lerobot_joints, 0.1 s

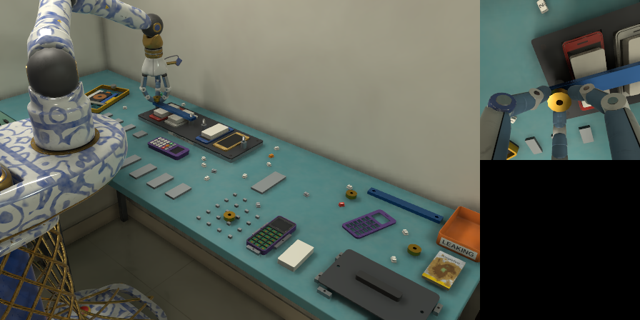R joints -59 68 -57 84 61 63 127, 548 226 865, 0 0 -100, -75 -66 1, 25, tips 0 -21 147, 18 9 146, -18 10 146. Torso joints 582. Base. Camera -449 -952 1516, 67 54 -51, 63 -77 2
{"j1.pos": -58.5, "j2.pos": 68.0, "j3.pos": -57.4, "j4.pos": 84.0, "j5.pos": 61.1, "j6.pos": 62.9, "j7.pos": 127.1, "grip.pos": 18, "thumb_x.pos": 0.0, "thumb_y.pos": -21.3, "thumb_z.pos": 146.6, "index_x.pos": 18.1, "index_y.pos": 9.3, "index_z.pos": 146.4, "middle_x.pos": -17.7, "middle_y.pos": 9.6, "middle_z.pos": 146.3, "t1.pos": 581.6, "forward.pos": 0.0, "left.pos": 0.0, "turn_left.pos": 0.0}

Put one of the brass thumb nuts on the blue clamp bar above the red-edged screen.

{"j1.pos": -58.4, "j2.pos": 67.4, "j3.pos": -56.9, "j4.pos": 84.0, "j5.pos": 60.3, "j6.pos": 62.6, "j7.pos": 115.8, "grip.pos": 19, "thumb_x.pos": 0.0, "thumb_y.pos": -22.3, "thumb_z.pos": 146.6, "index_x.pos": 18.4, "index_y.pos": 9.1, "index_z.pos": 146.6, "middle_x.pos": -18.7, "middle_y.pos": 10.1, "middle_z.pos": 146.4, "t1.pos": 581.0, "forward.pos": -0.2, "left.pos": 0.1, "turn_left.pos": 0.0}
